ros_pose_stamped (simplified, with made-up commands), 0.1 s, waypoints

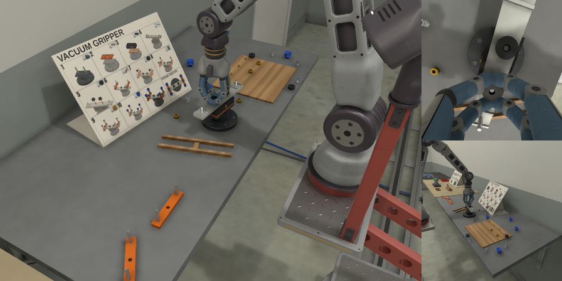R 713 -42 108, 0 0 -100, -99 -17 0, 0, tips 19 -4 144, 18 5 145, -18 4 145, -18 -4 144. Base. Camera 270 809 750, 36 -67 -65, -88 -47 0
pose: {position: {x: 0.7126, y: -0.0425, z: 0.1076}, orientation: {x: 0.765, y: -0.644, z: -0.001, w: 0.000}}
gripper: {position: 0.0000}
thumb: {thumb_x: 0.0189, thumb_y: -0.0039, thumb_z: 0.1443}
index: {index_x: 0.0184, index_y: 0.0046, index_z: 0.1446}
middle: {middle_x: -0.0184, middle_y: 0.0042, middle_z: 0.1446}
ring: {ring_x: -0.0184, ring_y: -0.0036, ring_z: 0.1445}
base: {forward: 0.0000, left: 0.0000, turn_left: 0.000}

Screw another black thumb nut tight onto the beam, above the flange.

pose: {position: {x: 0.7134, y: -0.0423, z: 0.1092}, orientation: {x: 0.933, y: -0.359, z: 0.000, w: 0.000}}
gripper: {position: 0.0145}
thumb: {thumb_x: 0.0181, thumb_y: -0.0153, thumb_z: 0.1467}
index: {index_x: 0.0184, index_y: 0.0159, index_z: 0.1467}
middle: {middle_x: -0.0184, middle_y: 0.0163, middle_z: 0.1467}
ring: {ring_x: -0.0184, ring_y: -0.0147, ring_z: 0.1465}
